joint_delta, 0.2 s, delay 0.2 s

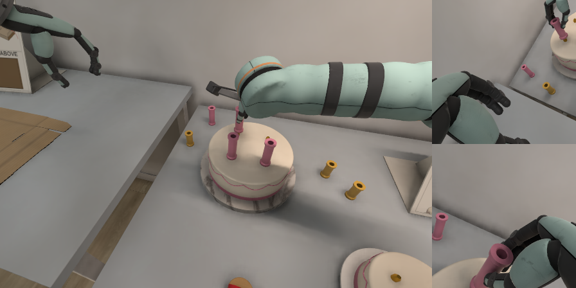R joints 118 51 -87 98 82 -90 141, 672 -64 162, 25 23 -94, 88 -46 12, 13, tips 12 23 104, 18 51 106, 4 46 105. L joints 109 82 -59 91 131 -88 28, 612 251 299, -1 -3 -100, -80 60 -1, 44, tips 13 -11 104, 18 -68 106, 3 -67 105. Torso joints 94. Base. Head 0 25. Camera 269 1 466, 70 0 -71, 0 -100 0

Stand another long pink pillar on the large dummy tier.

R486499499503480510510487t501510497i500493497m500498499 L500500500500500500500501t500500500i500500500m500500500 B500500500
